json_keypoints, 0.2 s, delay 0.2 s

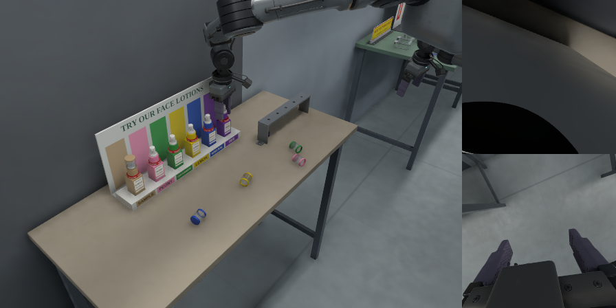R 299 -238 933, 19 -6 -98, 25 -96 11, 94. L 409 505 933, 0 0 -100, 59 -81 0, 37. Base. Camera -647 919 1611, 73 -31 -60, -39 -92 0
{"right": {"points": [276.3, -230.3, 1050.5, 284.7, -182.8, 926.8, 313.7, -292.3, 939.1]}, "left": {"points": [409.1, 504.8, 1052.8, 425.5, 482.0, 932.7, 392.0, 528.1, 932.9]}, "base": [0.0, 0.0, 0.000]}

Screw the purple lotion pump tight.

{"right": {"points": [276.4, -230.3, 1050.6, 284.8, -182.8, 926.9, 313.8, -292.3, 939.2]}, "left": {"points": [408.6, 505.0, 1053.1, 420.4, 491.9, 933.0, 396.3, 518.7, 933.1]}, "base": [-0.1, 0.2, 0.000]}
